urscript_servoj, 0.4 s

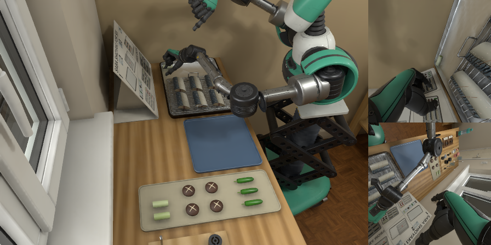R joints 124 10 -59 73 85 -98 -56, 535 33 420, 70 -21 -69, -16 88 -44, 72, tips 15 -12 123, 15 105 124, 6 43 74, -10 40 66, -21 40 59. L joints 92 17 -83 82 51 -44 -15, 654 -97 91, 64 7 -76, -19 98 -7, 21, tips 15 -21 124, 15 -72 125, 6 -44 74, -9 -40 66, -22 -40 58. Torso joints 183. Base. Camera 524 1075 890, 3 -72 -70, -100 -4 0
servoj([2.1609, 0.1784, -1.0293, 1.2816, 1.4750, -1.7054, -0.9761]) # right
rq_move(65) # right
set_thumb([0.015, -0.012, 0.123]) # right
set_index([0.015, 0.105, 0.124]) # right
set_middle([0.006, 0.043, 0.074]) # right
set_ring([-0.010, 0.040, 0.066]) # right
set_little([-0.021, 0.040, 0.059]) # right
servoj([1.6064, 0.2936, -1.4464, 1.4345, 0.8908, -0.7657, -0.2604]) # left
rq_move(198) # left
set_thumb([0.015, -0.021, 0.124]) # left
set_index([0.015, -0.072, 0.125]) # left
set_middle([0.006, -0.044, 0.074]) # left
set_ring([-0.009, -0.040, 0.066]) # left
set_little([-0.022, -0.040, 0.058]) # left
set_torso([0.183])
set_base([0.000, 0.000, 0.0000])

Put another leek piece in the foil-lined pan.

servoj([2.1594, 0.1790, -1.0299, 1.2833, 1.4749, -1.7053, -0.9749]) # right
servoj([1.6064, 0.6123, -1.4515, 1.6506, 1.0208, -0.7254, -0.3954]) # left
rq_move(197) # left
set_thumb([0.015, -0.022, 0.124]) # left
set_index([0.014, -0.073, 0.126]) # left
set_little([-0.021, -0.039, 0.059]) # left
set_base([0.000, 0.000, 0.0001])
